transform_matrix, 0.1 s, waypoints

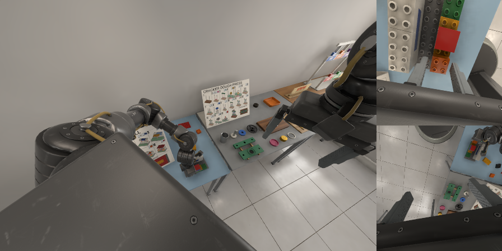R 383 -50 550, 0 0 -100, 0 100 0, 110. L 335 216 49, 9 -5 -100, -50 -87 0, 44. Base. Camera 110 48 807, 50 40 -77, 62 -78 0
right matrix: -1.000 0.000 -0.001 0.383 0.000 1.000 0.000 -0.050 0.001 0.000 -1.000 0.550; gripper: 0.110
left matrix: 0.863 -0.498 0.085 0.335 -0.495 -0.867 -0.048 0.216 0.098 -0.001 -0.995 0.049; gripper: 0.044
base: 0.000 0.000 0.000

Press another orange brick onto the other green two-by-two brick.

right matrix: -1.000 0.000 -0.001 0.383 0.000 1.000 0.000 -0.049 0.001 0.000 -1.000 0.550
left matrix: 0.870 -0.486 0.080 0.351 -0.485 -0.874 -0.041 0.223 0.090 -0.003 -0.996 0.085
